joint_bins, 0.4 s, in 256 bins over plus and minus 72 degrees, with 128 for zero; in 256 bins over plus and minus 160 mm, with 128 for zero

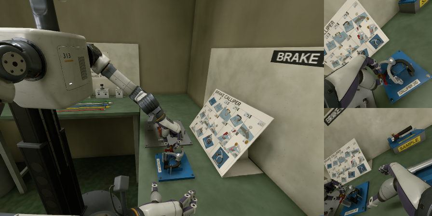R joints -2 40 -4 93 105 -37 5, 538 -264 84, 18 91 -36, 98 -20 0, 96, tips 15 -12 123, 21 106 124, 4 106 125, -13 107 122, -28 104 102. L joints 46 12 -68 98 12 -93 73, 532 -25 71, 0 -1 -100, -99 -10 0, 16, tips 15 -31 124, 24 -62 125, 6 -62 125, -10 -41 66, -21 -39 60. Torso joints 792. Base. Camera 520 -575 474, -6 93 -37, 100 8 2

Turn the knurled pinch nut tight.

128 128 128 129 127 128 129 255 128 128 128 128 128 128 128 128 128 128 128 128 128 128 128 129 127 128 127 127 124 133 31 128 129 128 128 128 128 128 130 128 128 128 128 128 128 128 127 128 128 128
